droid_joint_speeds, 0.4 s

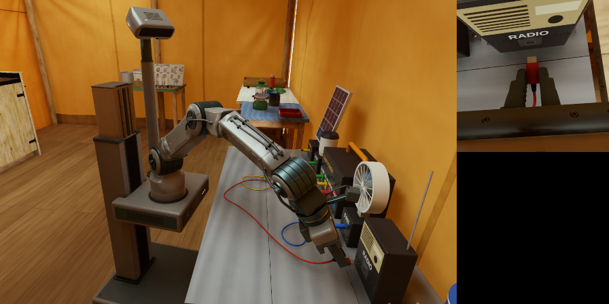R joints 38 46 -4 57 32 57 -60, 680 -399 68, 54 8 -84, 12 -99 -1, 16. Torso joints 332. Base. Camera 549 -934 511, -22 90 -37, 97 25 2

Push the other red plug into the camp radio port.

[0.00, 0.07, 0.03, -0.02, 0.01, -0.05, -0.07, 0.94, 0.000, 0.000, 0.000, 0.000]
